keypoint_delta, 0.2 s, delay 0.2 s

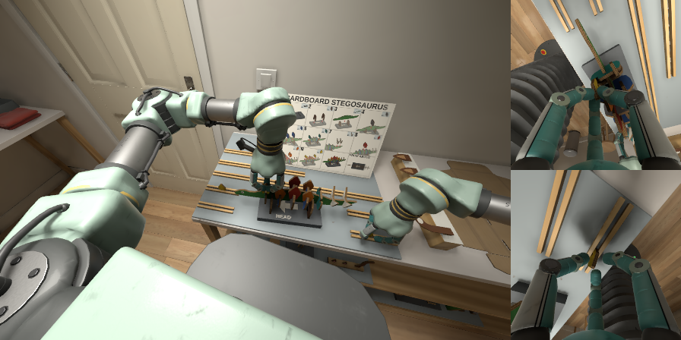R 363 534 206, 0 100 0, -21 0 -98, 24, tips 0 -20 147, 17 10 147, -17 10 147. L 32 410 301, 0 100 0, 13 0 99, 1, tips 0 10 145, 5 -6 144, -5 -6 144. Base. Camera 584, 0 75 66, 100 0 0

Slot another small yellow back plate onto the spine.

R499500502499501483505501516t500510500i492495500m508496500 L501511499502499520501500483t500477485i477516480m523516480 B500500500
